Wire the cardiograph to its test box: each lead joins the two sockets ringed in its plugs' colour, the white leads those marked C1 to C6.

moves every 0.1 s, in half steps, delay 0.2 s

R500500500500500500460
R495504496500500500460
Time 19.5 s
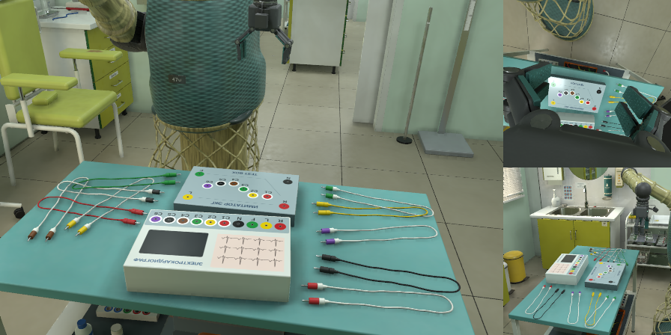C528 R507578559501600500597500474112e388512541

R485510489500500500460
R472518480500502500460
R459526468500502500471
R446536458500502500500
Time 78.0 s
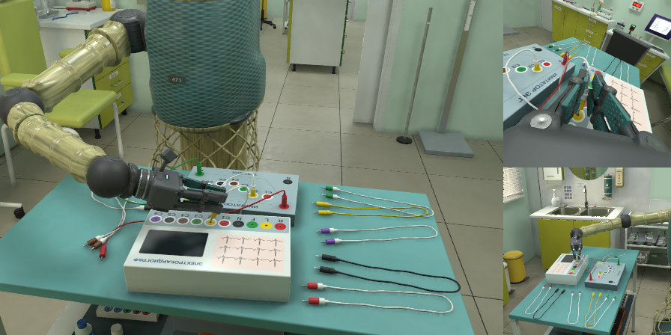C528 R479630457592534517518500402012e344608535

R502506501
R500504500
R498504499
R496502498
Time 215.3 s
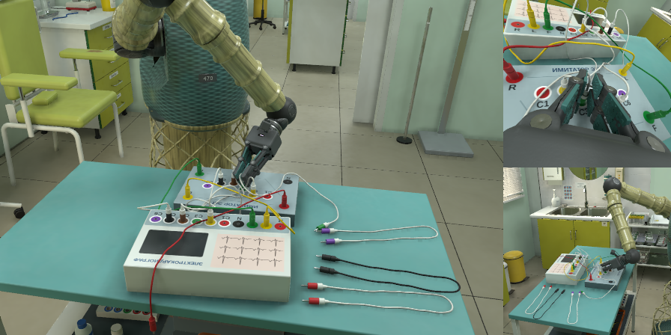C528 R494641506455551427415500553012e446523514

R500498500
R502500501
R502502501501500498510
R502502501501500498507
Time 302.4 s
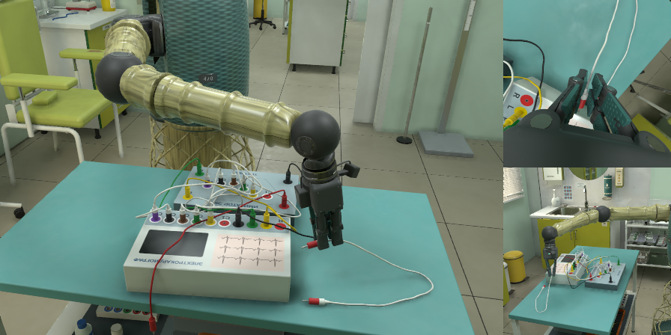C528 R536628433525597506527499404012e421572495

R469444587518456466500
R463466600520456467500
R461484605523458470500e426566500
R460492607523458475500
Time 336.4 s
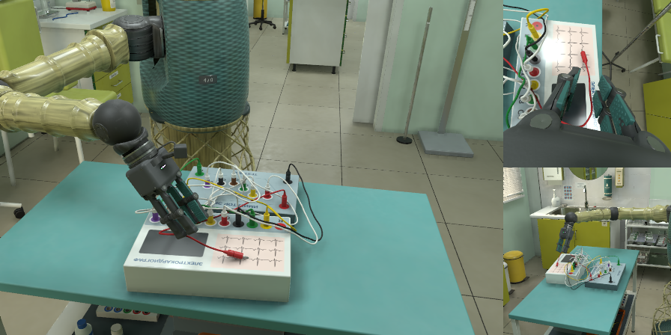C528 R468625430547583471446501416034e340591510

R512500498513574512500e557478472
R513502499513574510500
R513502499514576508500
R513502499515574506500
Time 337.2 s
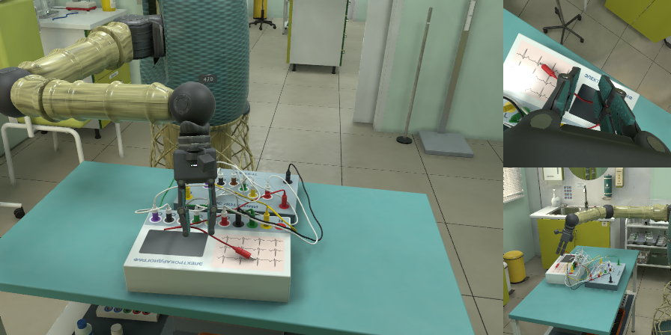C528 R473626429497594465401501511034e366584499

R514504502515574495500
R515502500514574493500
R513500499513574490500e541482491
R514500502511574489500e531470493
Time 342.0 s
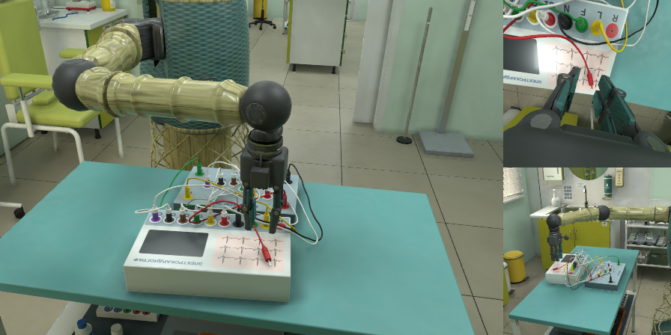C528 R504623432500600500600500493034e401577494

R500504504500474500500
R499502502500488500500
R499500502500496500500
hold
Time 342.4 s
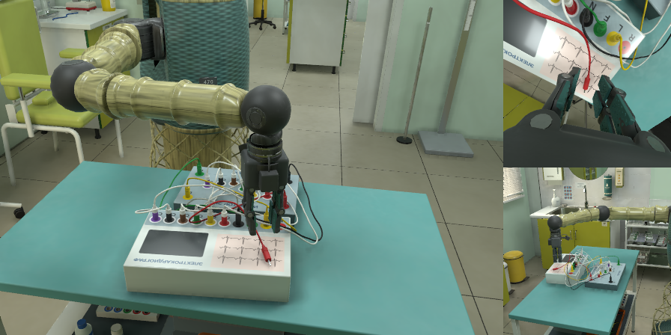C528 R503625432500600500598500521034e401577494

hold
R501512503500498500488
R503528503500494500500
R503540503500492500500
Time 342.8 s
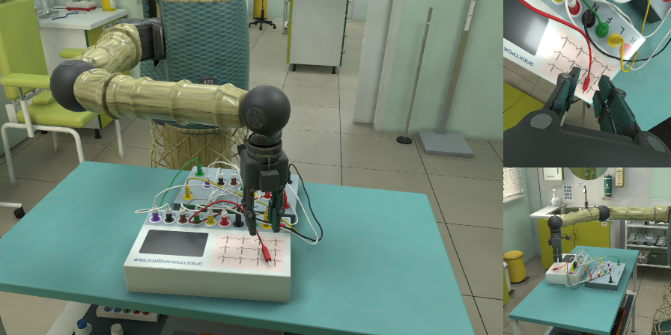C528 R503626433500600500597500522033e401578494

R503542503500494500500
R502540505500496500500
R501534503
R500528500
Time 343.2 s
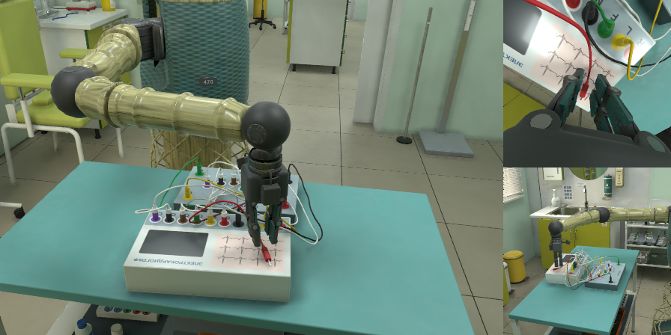C528 R504635433500600500596500527022e400582494

R500524500
hold
R499504502
R499500502500500500478
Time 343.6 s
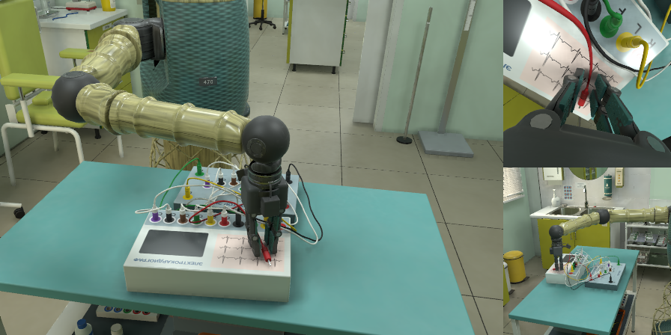C528 R504640433500600500596500527022e400584494

R502500501
hold
hold
hold
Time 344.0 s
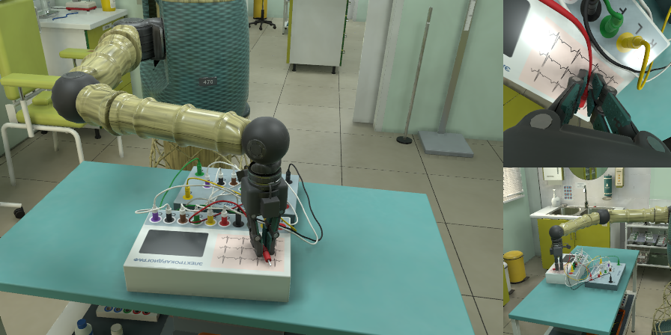C528 R504640433500600500596500527012e400584494

hold
R500486500
R500470500
R503452503504504502500
R505440509511508505500
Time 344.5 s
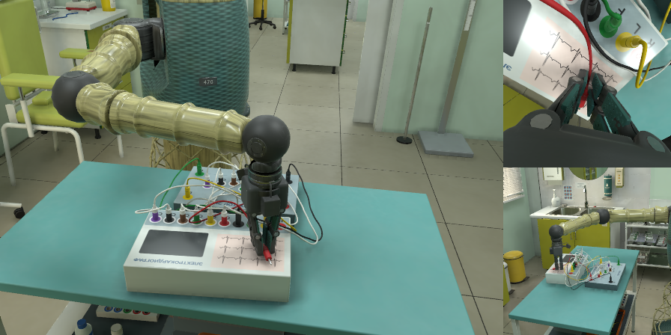C528 R504637433500600500596500527012e400582494

R512434513524514505500
R518436520536520508500
R522442526542522509500e571470507
R524450536543524507500e562462508
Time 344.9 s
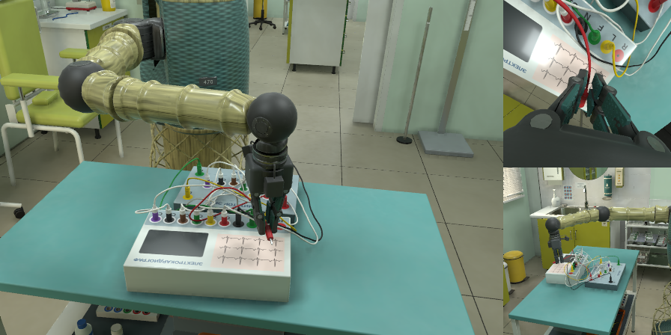C528 R506623436498598517599499517012e409577494

R526464554548528505500e545468507
R524478568551530502500e519476506
R522494572548528498500e498498499
R521500569545526495500e483522495
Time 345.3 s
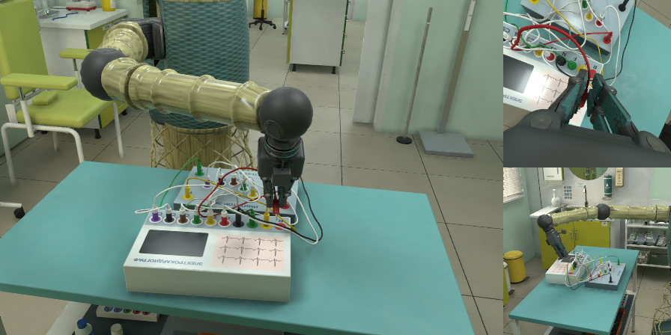C528 R512615447502587550600500497012e419570495

R516510556539522494500e474540496
R509520541530516495500
R506538522519508497500
R503552510510502497500
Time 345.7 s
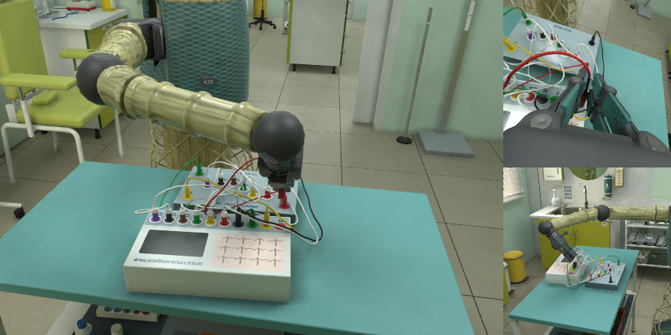C528 R515618460515568572598500480012e414576494

R499548502
R498532499
R498514499500500500500
hold
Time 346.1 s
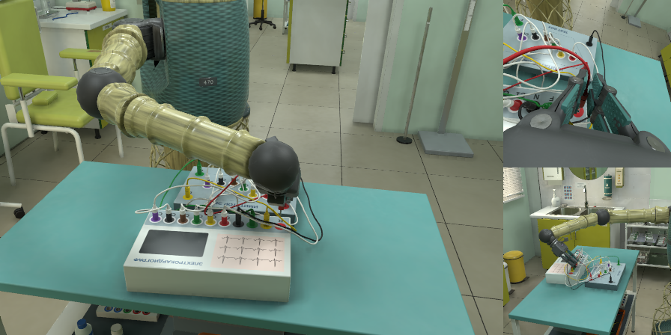C528 R515627460515566574598500480012e414582494

hold
R501504498
R501510498
R503514499
R502514501
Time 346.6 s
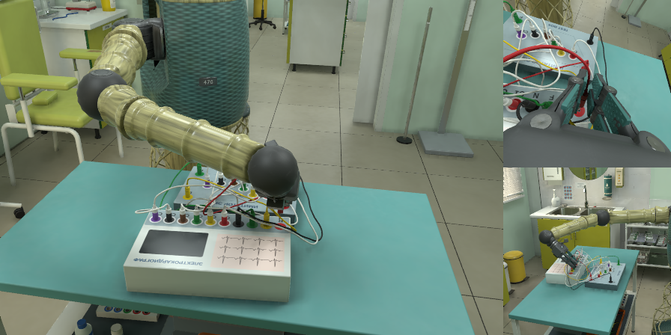C528 R515627460515566574598500480012e415583494

R501512503
R501510503
R502508501
R502508501
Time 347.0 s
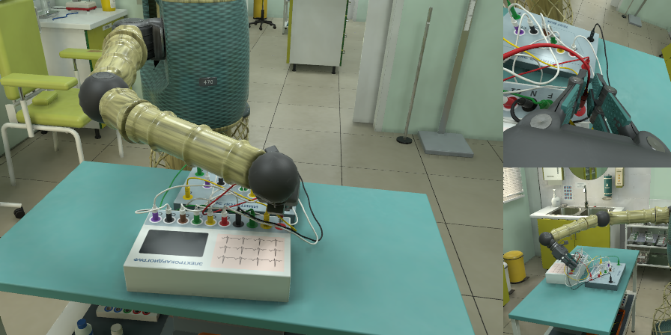C528 R515630460515566574598500480012e415585494

R500508500
R500506500
R500504500
hold
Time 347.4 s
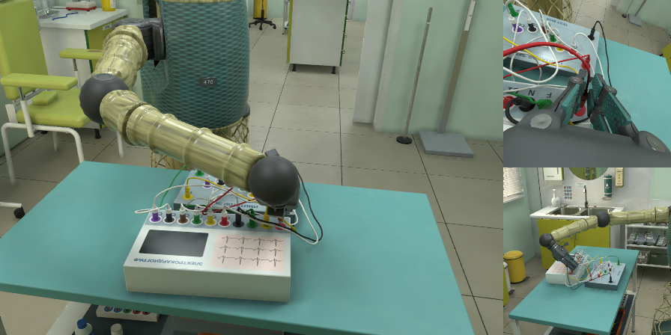C528 R516632460515566574598500480012e415585494

R500504500
R500504496
R499504493497502501500
R496502488493502501500
R495502485490500503500
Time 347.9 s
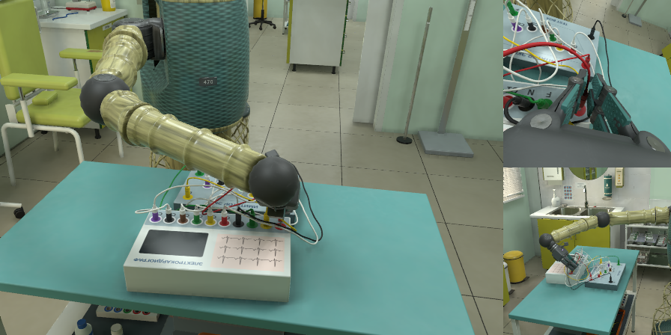C528 R516632460515565574598500480012e416586494

R496504483490500503500
R496504483490500503500
R495506485490500503500
R496506490492500503500
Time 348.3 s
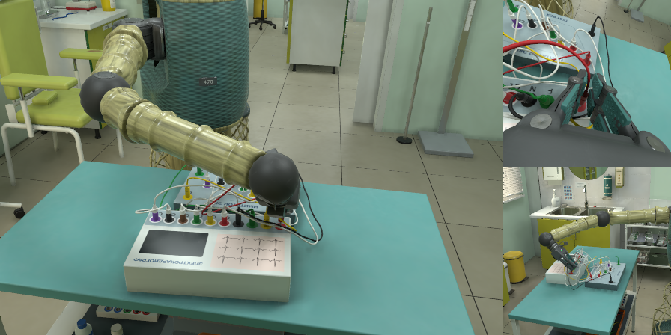C528 R515632457515570570598500480012e416583494

R497504490493500501500
hold
hold
R498500495
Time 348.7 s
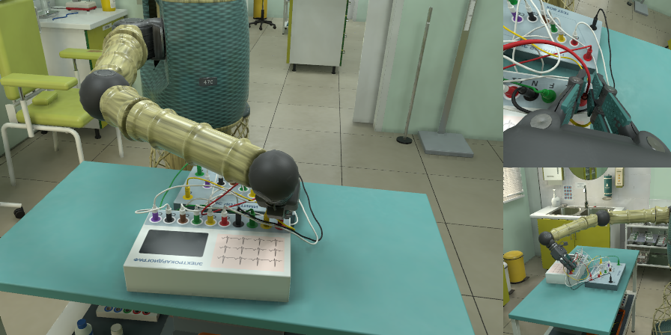C528 R515632456515572568598499480012e415583494

hold
hold
R498504499
R499508502
R501510503
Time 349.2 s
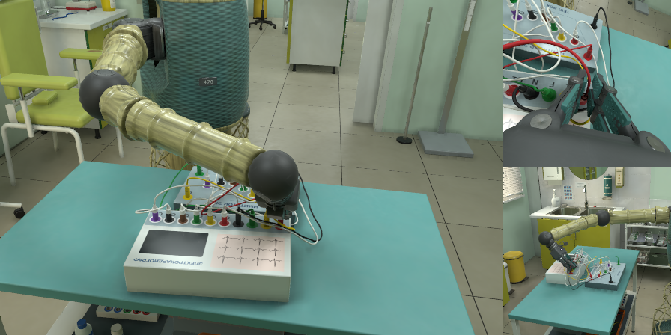C528 R515633456515572567598499480012e415583494

R501514503499500502500
R500516504
R500516504
R498512504
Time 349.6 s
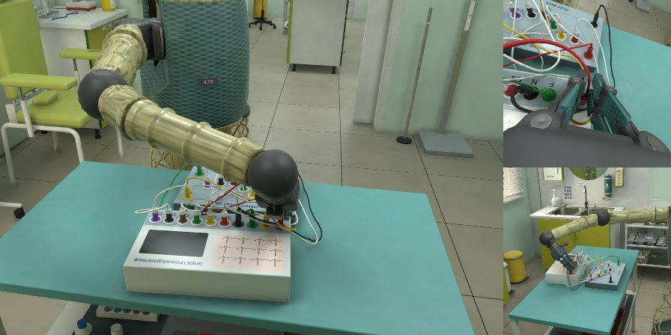C528 R515634456514573566598499480012e415583494

R499514502
hold
hold
R499508502
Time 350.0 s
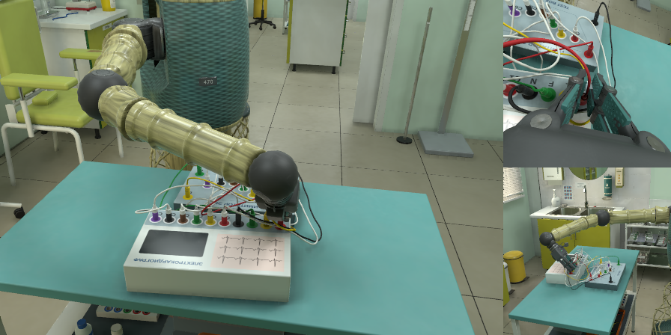C528 R515634456514574566598499480012e415583494

R500502500
R500498500
hold
hold
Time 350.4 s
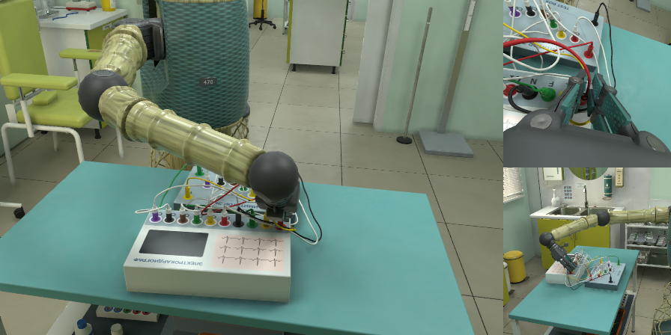C528 R515634456514573567598500480012e415583494

R499500502500500500510
R500500500500500500507
hold
hold
hold
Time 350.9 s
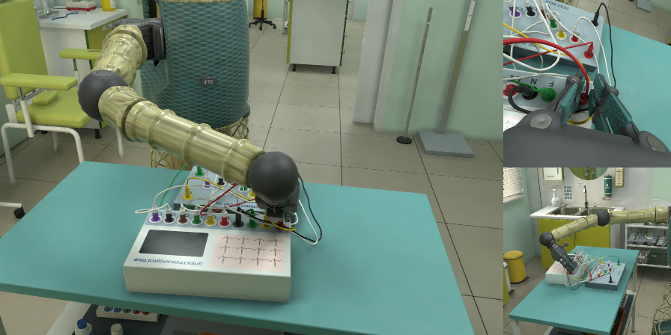C528 R515634456514573567598500480019e415583494

R498492495
R497482486
R496472477
R495464470
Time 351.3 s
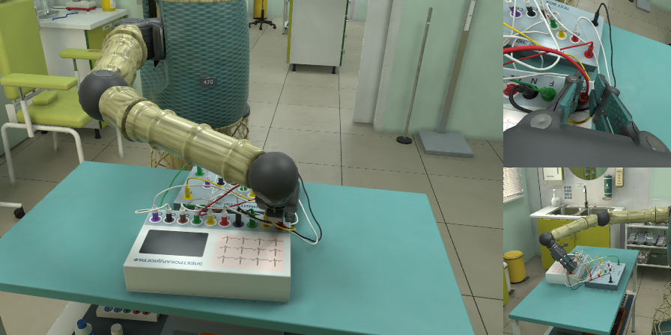C528 R515633455514573567598500480019e416582494

R491458464
R487456462497502501540
R482454460493504501540
R473450456490506503540
